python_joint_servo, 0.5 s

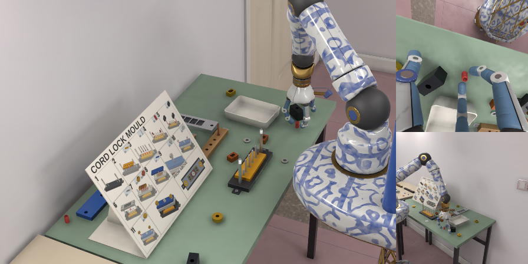R joints 29 48 -24 110 38 30 -156, 348 -324 27, 1 0 -100, 25 97 0, 76, tips 0 -89 144, 21 13 147, -21 12 147. Torso joints 583. Base. Camera -198 1341 1209, 41 -71 -57, -88 -46 -5
arm.servo_j([0.513, 0.832, -0.415, 1.927, 0.664, 0.517, -2.718])
arm.gripper.move(0.076)
arm.move_thumb(0.000, -0.089, 0.144)
arm.move_index(0.021, 0.013, 0.147)
arm.move_middle(-0.021, 0.012, 0.147)
torso.move(0.583)
base.move(0.000, 0.000, 0.000)

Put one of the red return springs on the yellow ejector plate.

arm.gripper.move(0.081)
arm.move_thumb(0.000, -0.107, 0.133)
arm.move_index(0.016, 0.010, 0.149)
arm.move_middle(-0.016, 0.009, 0.149)
